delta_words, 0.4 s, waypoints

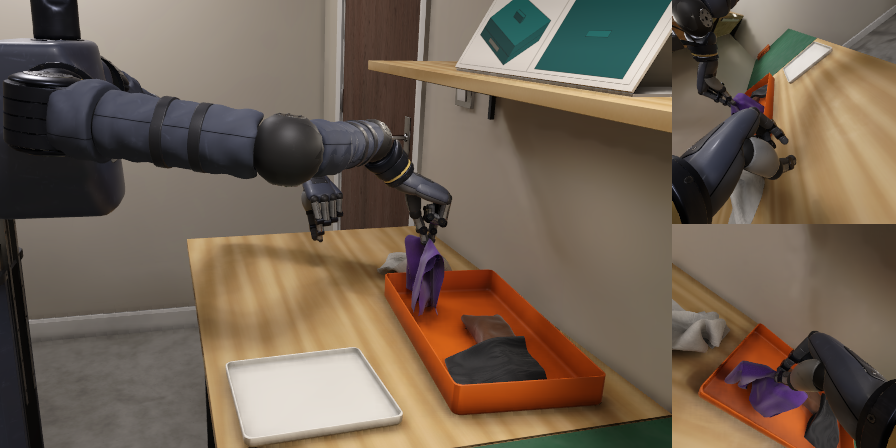R 178 366 1163, 9 100 3, 97 -9 24, 0, tips 15 41 126, 16 54 126, 6 45 63, -10 43 56, -22 42 51. L -31 424 1346, 7 98 -20, -31 21 93, 10, tips 15 -29 125, 15 -65 125, 7 -44 74, -10 -40 66, -21 -39 60. Base. Camera 520, 1 28 96, 100 -2 0

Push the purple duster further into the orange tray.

R left 5 down 2 near 1 tipleft 1t503525490i505475489m500500501r500500500l500500500 L right 0 close 1t500500500i500500500m500500500r500500499l500500500 B500500500
